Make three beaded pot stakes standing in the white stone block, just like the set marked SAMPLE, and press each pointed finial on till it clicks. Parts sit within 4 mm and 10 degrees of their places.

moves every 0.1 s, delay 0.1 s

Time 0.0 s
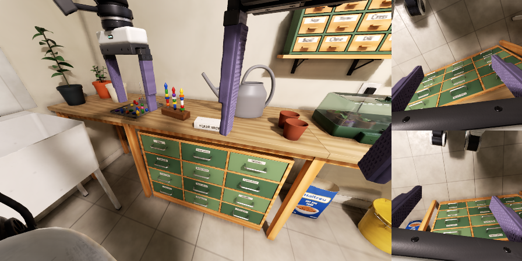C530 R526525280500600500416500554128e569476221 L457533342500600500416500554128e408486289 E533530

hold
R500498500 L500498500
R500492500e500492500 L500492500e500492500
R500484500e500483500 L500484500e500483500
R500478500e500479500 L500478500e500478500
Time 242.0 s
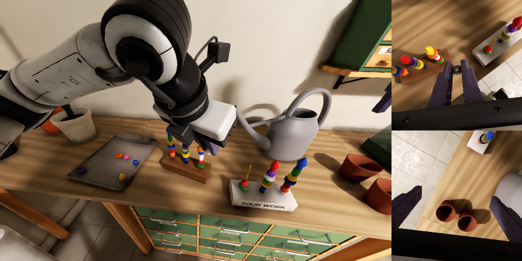C536 R605534298500600500476500597128e623500233 L514561311529587539580500439016e422524302 E506535

L547517489501510499500
L537514492501508499500
L524509495500505499500
L513505497500503499500
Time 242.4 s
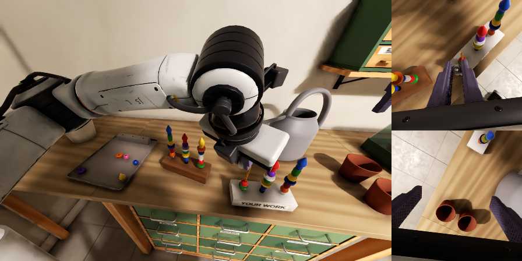C536 R605534298500600500476500597128e623500233 L533567307535587535570501429016e439526305 E506535

L505502499
hold
hold
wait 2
L505501506
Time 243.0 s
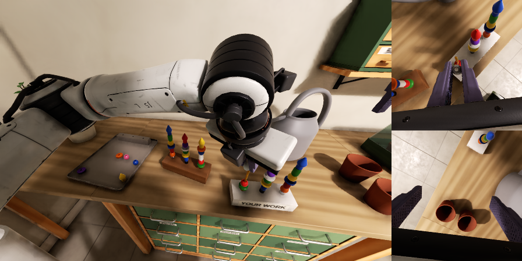C536 R605534298500600500476500597128e623500233 L535568306536587535569500428016e441527305 E506535

L511502511
L512502512
L510502510
L506504506
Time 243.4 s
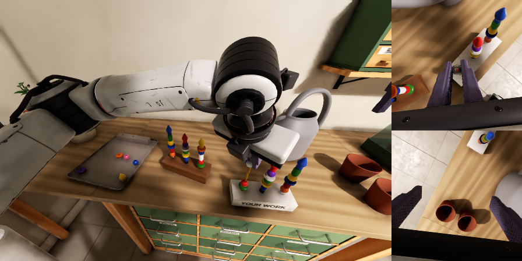C536 R605534298500600500476500597128e623500233 L539569310536587535569500428016e444527305 E506535

L502505502
L500507500
L500508500
L500511500
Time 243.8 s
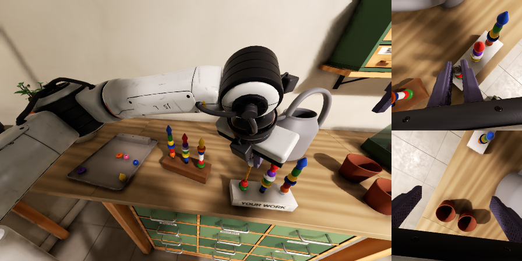C536 R605534298500600500476500597128e623500233 L540571311536587535569500428016e445529305 E506535

L500515500
L500522500
L500527500
L500526500
